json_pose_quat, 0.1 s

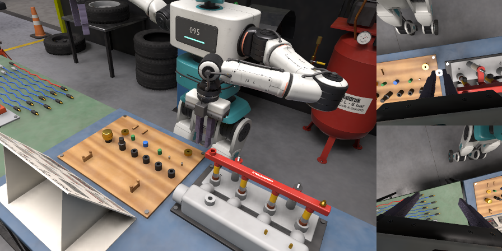R 349 -460 308, 0 0 -100, 26 97 1, 128. L 363 243 101, 1 -1 -100, -14 99 -1, 22. Base. Camera 897 636 651, -61 -53 -60, -67 74 4
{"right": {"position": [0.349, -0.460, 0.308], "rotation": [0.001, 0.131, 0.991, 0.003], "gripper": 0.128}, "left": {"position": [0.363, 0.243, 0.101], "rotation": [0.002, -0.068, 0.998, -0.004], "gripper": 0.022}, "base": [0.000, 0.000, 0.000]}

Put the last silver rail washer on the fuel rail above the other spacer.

{"right": {"position": [0.350, -0.460, 0.308], "rotation": [0.001, 0.131, 0.991, 0.002]}, "left": {"position": [0.359, 0.293, 0.121], "rotation": [0.000, -0.069, 0.998, 0.000], "gripper": 0.000}}
